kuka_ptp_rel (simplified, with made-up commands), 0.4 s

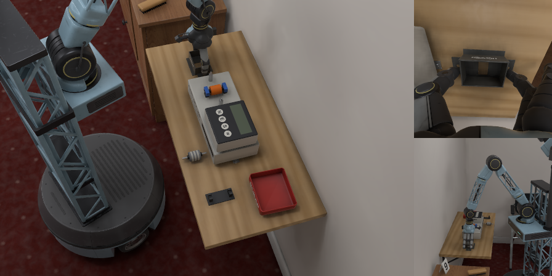R joints 11 30 5 129 -8 21 -69, 553 -56 844, 1 0 -100, 35 94 0, 104, tips 0 -65 176, 30 124 157, 0 62 178, -30 122 159. Torso joints 483. Camera -233 -1074 2230, 35 42 -84, 80 -60 3

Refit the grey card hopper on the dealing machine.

PTP_REL {A1 0.04, A2 -0.25, A3 0.06, A4 0.05, A5 0.03, A6 0.18, A7 -0.02}
GRIP(80.7)
SET_thumb({thumb_x 0.0, thumb_y 1.1, thumb_z 0.2})
SET_middle({middle_x 0.0, middle_y -1.7, middle_z 0.1})
